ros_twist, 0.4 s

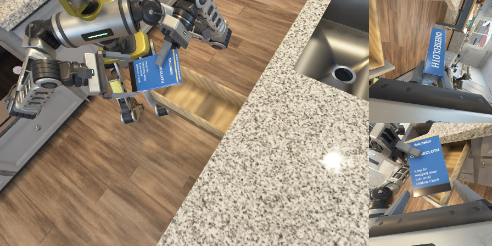R 354 113 1048, -16 82 -54, 92 -8 -39, 110. L 348 231 1063, 58 -64 -50, 35 -36 86, 29. Camera 741 264 1503, -38 -1 -93, 19 98 -9

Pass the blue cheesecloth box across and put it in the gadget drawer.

right_twist: {linear: {x: -0.011, y: 0.056, z: -0.037}, angular: {x: 0.00, y: 0.00, z: 0.00}}
right_gripper: {position: 0.110}
left_twist: {linear: {x: 0.000, y: 0.000, z: 0.000}, angular: {x: 0.00, y: 0.00, z: 0.00}}
left_gripper: {position: 0.027}
